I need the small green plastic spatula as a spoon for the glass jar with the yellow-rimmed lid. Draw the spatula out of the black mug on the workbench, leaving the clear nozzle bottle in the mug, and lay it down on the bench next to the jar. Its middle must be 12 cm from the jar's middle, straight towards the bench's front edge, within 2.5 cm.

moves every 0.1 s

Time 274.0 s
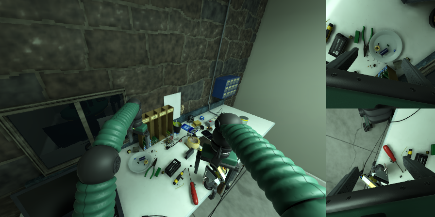C528 R552618318500600500407500538110e551555239 L465627371500600500407500538110e461563293 E522528

R501499499 L501498499
R501497498 L501497498
R500493498e500495501 L501493498e500495501
R500487498e500488501 L500487499e500489501
R500482499e500482501 L500481499e500483501
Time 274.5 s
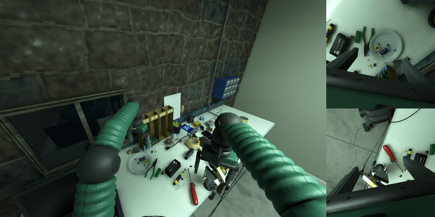C528 R552617317500600500407500538110e551555239 L465627371500600500407500538110e461563293 E522528

R501478499e500480501 L500477498e500480501
R501473499e500479502 L501473498e500479501
R501472498e500479501 L501472499e501480502
R500475498e500479501 L500475499e501480502
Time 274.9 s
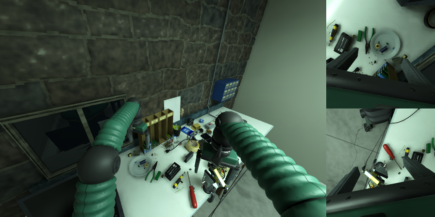C528 R552616317500600500407500538110e551555239 L465626371500600500407500538110e461563293 E522528

R500478499e500479501 L500477498e500480501
R500478499e501479501 L501477498e500479501
R501477499e501479501 L501477499e500479501
R501477498e500479501 L501477499e500479501
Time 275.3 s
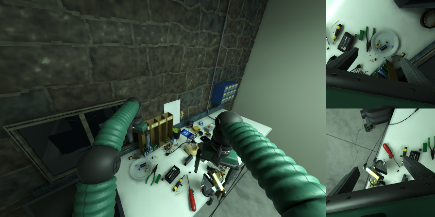C528 R552616318500600500407500538110e551555239 L465626371500600500407500538110e461563293 E522528

R501477498e500479501 L500476498e500479501
R501477498e500479501 L500476498e500479501
R501478499e500479501 L501478498e500479501
R500477499e500479502 L501477499e501480501
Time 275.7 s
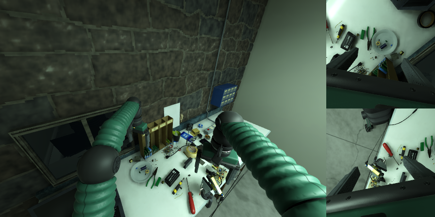C528 R552616318500600500407500538110e551555239 L465626371500600500407500538110e461563293 E522528

R500477499e500479501 L501477499e501480501
R501478498e500479501 L501478499e500479501
R501478498e500479501 L500477498e500479501
R500477498e500479501 L500476498e500479501
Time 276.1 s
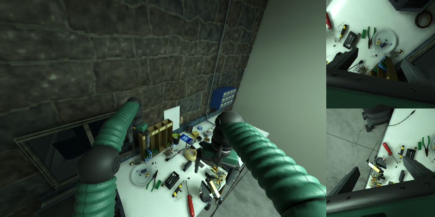C528 R552616317500600500407500538110e551555239 L465626371500600500407500538110e461563293 E522528

R500477498e500479501 L501476498e500479501
R501479498e500479501 L501478498e500479501
R501483499e501479501 L501482498e500479501
R501488499e501484501 L500488499e500484501
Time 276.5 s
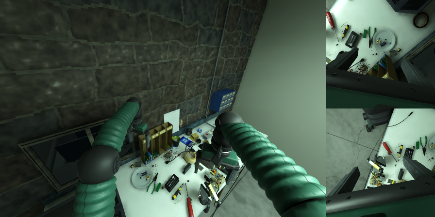C528 R552617318500600500407500538110e551555239 L465627371500600500407500538110e461563293 E522528

R501493498 L500493499
hold
hold
hold
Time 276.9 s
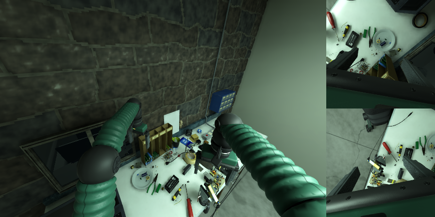C528 R552618317500600500407500538110e551555239 L465627371500600500407500538110e461563293 E522528

hold
B502498500
B505494501
B510488501
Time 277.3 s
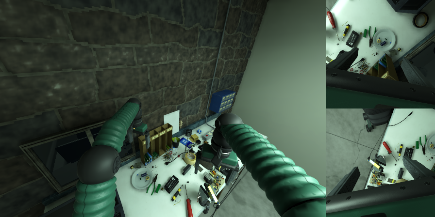C528 R552617317500600500407500538110e552555239 L465627371500600500407501538110e462563293 E522528

B515482502
L506498499 B519477503
B523472503
B527467503
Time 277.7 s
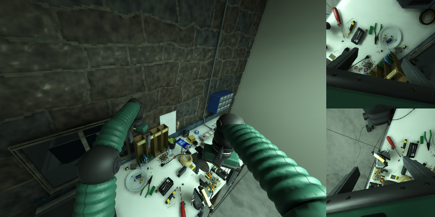C528 R553617317500600500407500538110e551555238 L466627371500600500407500538110e461563292 E522528

B531463504
R501499499 B534460504
B536457504
B539453505
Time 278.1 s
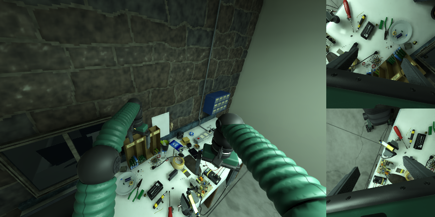C528 R553617317500600500407500538110e549555238 L466627371500600500407500538110e460563292 E522528

B542450505
B544448505
B545447506
B546446506
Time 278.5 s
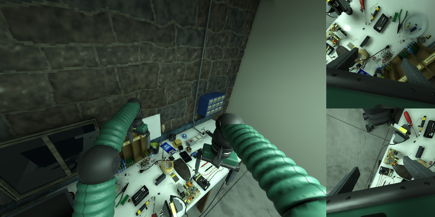C528 R552617317500600500407500538110e548555237 L465627371500600500407500538110e458563292 E522528

B546445506
B546445506
B545445506
B545446505
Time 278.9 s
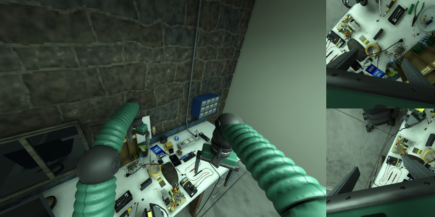C528 R552617317500600500407500538110e547555238 L465627371500600500407500538110e458563292 E522528

B544448505
B542451505
B539453505
B536456505
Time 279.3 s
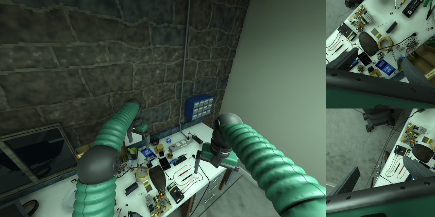C528 R551618317500600500407500538110e547555238 L464627371500600500407500538110e457563292 E522528

B534460504
B531464503
B527468503
B522473503
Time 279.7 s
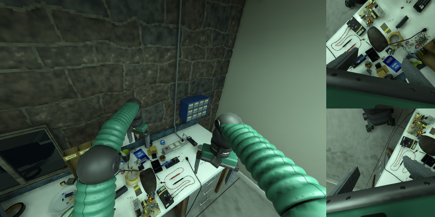C528 R551618317500600500407500538110e548555238 L464627371500600500407500538110e458563292 E522528

B518478503
B514482502
B510488501
B506494500
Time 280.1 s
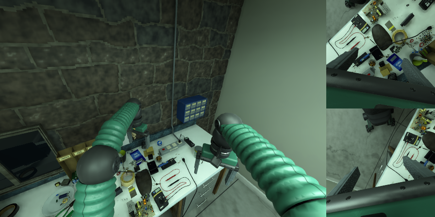C528 R551618317500600500407500538110e549555239 L464627371500600500407500538110e459563293 E522528

B504497500
B510497501
B522495502
B535491503
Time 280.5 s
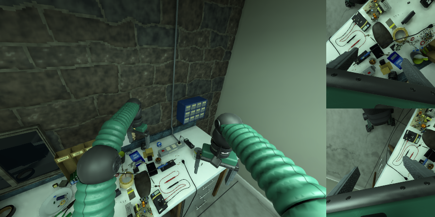C527 R552617318501600501407500538110e552555240 L465627372501600500407500538110e462563294 E522528

B545488504
B553486504
B558485504
B561484505
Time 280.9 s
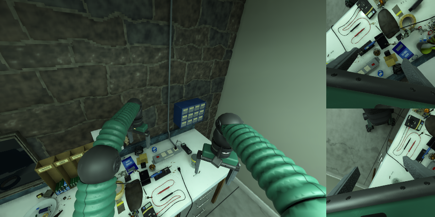C528 R552618318500600500407500538110e549555236 L465627371500600500407500538110e460563290 E522528

B561485505
B558486505
B552487504
B544489504
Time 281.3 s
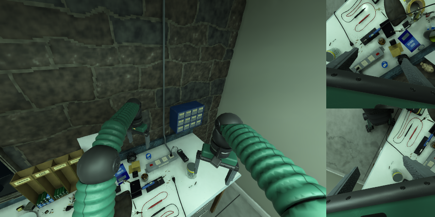C528 R551618317500600500407500538110e549555236 L464628371500600499407500538110e459563290 E522528

B535491503
B523494502
B510497500
hold
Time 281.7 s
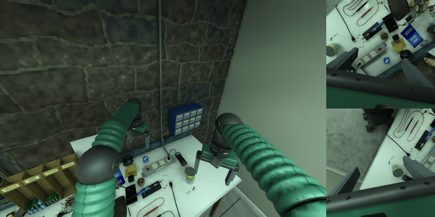C528 R551618317500600500407500538110e549554237 L464627370500600499407500538110e460563291 E522528

hold
hold
hold
hold
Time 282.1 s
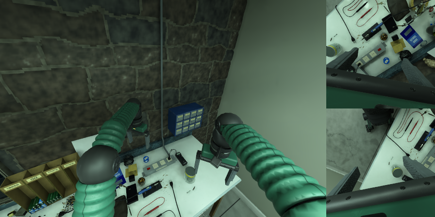C528 R552617317500600500407500538110e551555239 L465627371500600500407500538110e462563293 E522528

hold
hold
hold
hold
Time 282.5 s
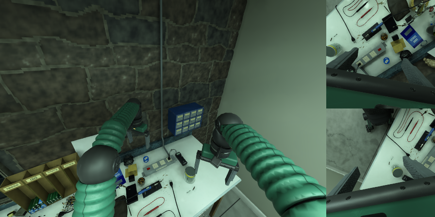C528 R552617317500600500407500538110e551555239 L465627371500600500407500538110e461563293 E522528

hold
E504505
E517526
E536555
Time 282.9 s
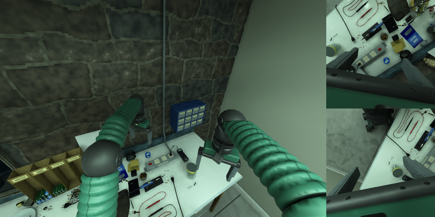C531 R555616316500600500409500541110e552553237 L470626373500600500409500541110e464562295 E525531

E552580
E557586
E546569
hold
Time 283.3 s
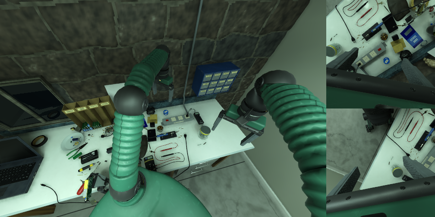C550 R573609306500600500420500560110e553546230 L503618380500600500420500560110e480554305 E537550

hold
hold
hold
hold
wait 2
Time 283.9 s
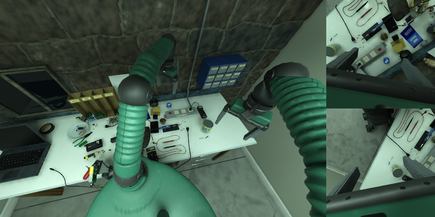C552 R575608305500600500421500562110e553545229 L506618380500600500421500562110e481553306 E539552

L493504498499503502484
L485510499499506505468
L478516500498508507500
L474519500498509508474
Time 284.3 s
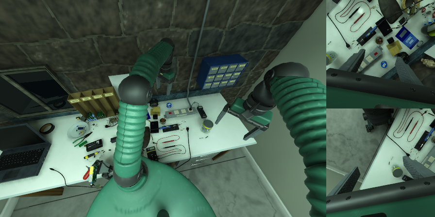C552 R575608305500600500421500562110e553545229 L499623381493600497427496569071e481554307 E539552

L469523500497511509500
L466525500497513511483
L464526500497514511500
L464526500497514511482
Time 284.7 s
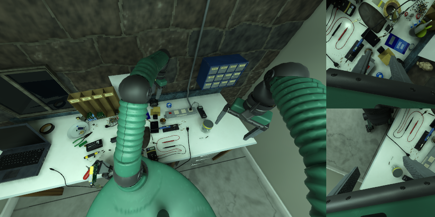C552 R575608305500600500421500562110e553545229 L485635381477597496443490582040e481555309 E539552

L464526501497513511500
L464526501497513512482
L465526501497514512500
L465525501497514511500
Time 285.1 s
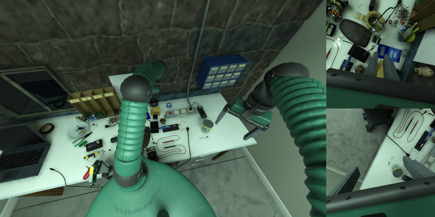C552 R575608304500600500421500562110e553545229 L470647382461592497462487592015e481557312 E539552

L465525501497513511500
L466525501497513511500
L469523501498512510500
L471520501498511509500
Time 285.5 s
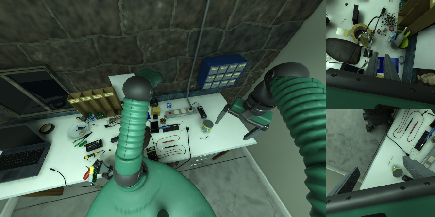C552 R575608304500600500421500562110e553545229 L455658383448585501481488597015e481560315 E539552

L475517501498510509500
L478515501498509508500
L482513501499508506500
L485510500499506505500
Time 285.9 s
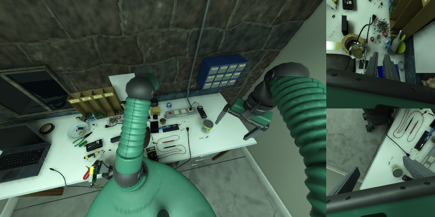C552 R575608304500600500421500562110e553545229 L446665384440579505495490599015e482563318 E539552

L491505499
L497500499500501501500
hold
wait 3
L500497497
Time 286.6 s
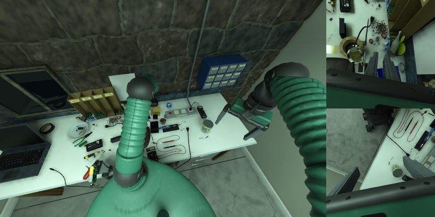C552 R575608304500600500421500562110e553545229 L445666384438578506497490599015e482563319 E539552

L500496497
hold
hold
hold
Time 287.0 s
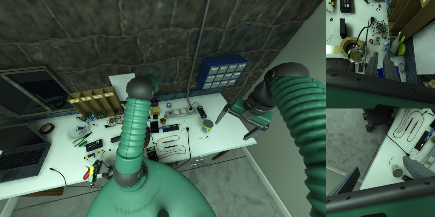C552 R575608304500600500421500562110e553545229 L445665384438578506497490599015e482563318 E539552

L493503505
L485508512
L477513519
L472516524
